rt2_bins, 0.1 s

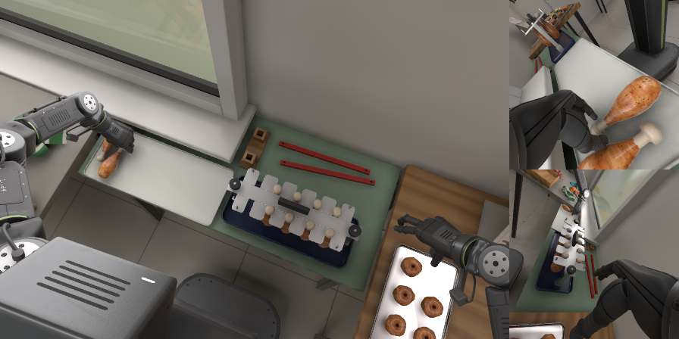R 410 -378 1033, 0 0 -100, 50 86 0, 81, tips 13 -11 103, 20 88 105, 5 90 105, -9 34 55, -18 33 50. L 439 437 780, 0 19 -98, 1 98 19, 17, tips 13 -18 105, 13 -60 105, 5 -36 62, -9 -34 55, -18 -33 50. Base. Camera 159 -131 1839, 32 15 -93, 38 -92 -2

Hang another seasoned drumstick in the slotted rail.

0 128 128 128 128 128 128 0 128 128 128 128 128 128 128 128 128 128 128 128 128 128 128 128 128 128 128 128 128 221 128 126 128 128 130 128 128 128 128 128 128 128 128 128 128 128 128 128
